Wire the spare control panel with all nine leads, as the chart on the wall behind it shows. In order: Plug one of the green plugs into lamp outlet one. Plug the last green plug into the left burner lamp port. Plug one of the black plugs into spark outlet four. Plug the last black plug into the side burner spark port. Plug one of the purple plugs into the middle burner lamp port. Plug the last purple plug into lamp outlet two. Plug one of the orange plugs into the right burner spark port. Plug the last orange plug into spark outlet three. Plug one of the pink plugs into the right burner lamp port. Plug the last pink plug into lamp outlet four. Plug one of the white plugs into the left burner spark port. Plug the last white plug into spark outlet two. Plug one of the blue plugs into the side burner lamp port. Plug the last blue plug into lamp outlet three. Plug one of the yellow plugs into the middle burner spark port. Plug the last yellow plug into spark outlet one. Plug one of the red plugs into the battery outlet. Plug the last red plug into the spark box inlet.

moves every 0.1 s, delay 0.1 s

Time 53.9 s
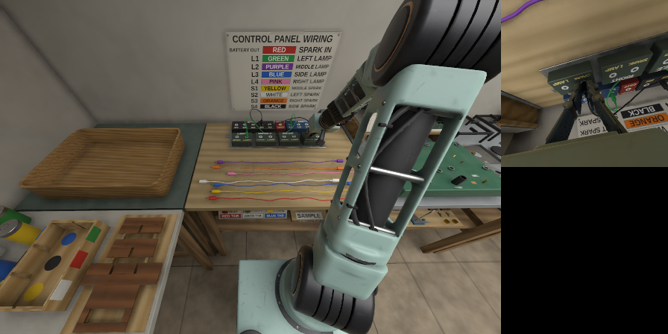C549 R569626408501581559400500502013e546513303

R500502499
hold
hold
R500502499500500500510
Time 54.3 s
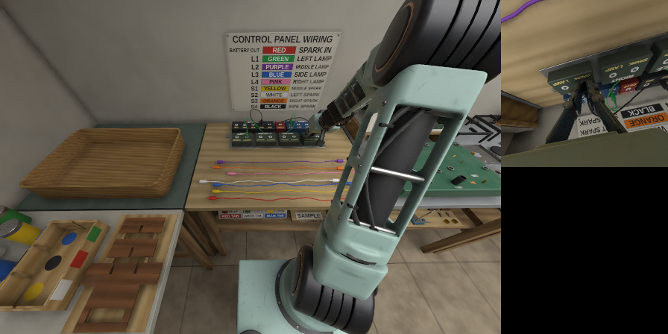C549 R569626409501580559400500502013e547513304

R500502499500500500508
hold
hold
R500498501
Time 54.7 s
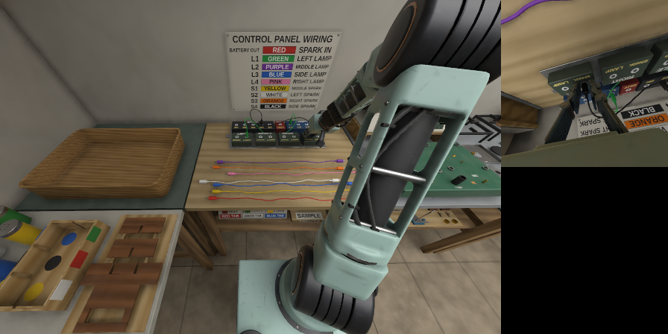C549 R569627408501580559400500502021e547513303

R500491505
R500483507499500500500
R499475498497498498500
R499472488496496496500
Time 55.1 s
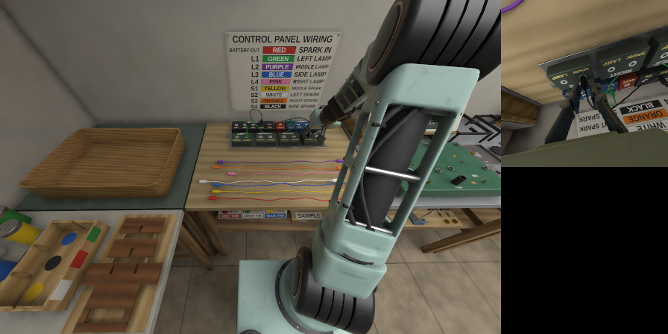C549 R569620409501582558400501500021e542511302

R500475486493493493500
R501482489490490490500
R500486491489489489500
R500485489489490489500
